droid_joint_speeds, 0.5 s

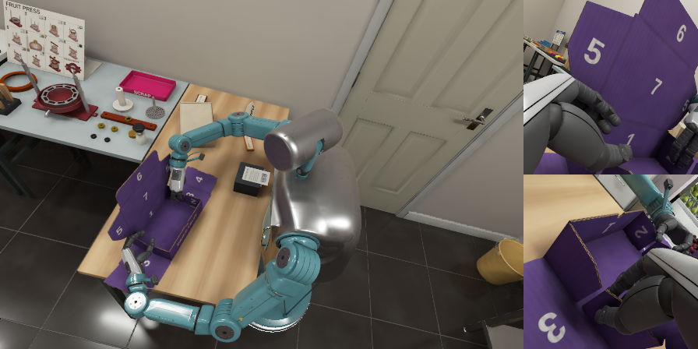R joints 70 36 -64 92 91 -68 -46, 507 -103 41, 1 1 -100, -1 100 1, 0, tips 15 41 124, 20 54 125, 2 49 125. L joints 39 22 -18 67 119 -63 -23, 563 114 77, -24 -95 -21, -91 30 -29, 26, tips 15 -27 125, 21 -68 125, 5 -68 125. Torso joints 226. Base. Camera 283 551 1070, -8 -63 -77, -98 -8 16

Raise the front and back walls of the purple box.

[0.00, 0.00, 0.00, 0.00, 0.00, 0.00, 0.00, 1.00, 0.000, 0.000, 0.000, 0.000, 0.000, 0.000, -0.001, -0.001, 0.000, 0.01, -0.01, 0.00, -0.02, -0.01, 0.01, -0.02, 0.66, 0.000, 0.002, -0.001, 0.000, 0.000, 0.000, 0.000, 0.000, 0.000, 0.000, 0.000, 0.000, 0.000]
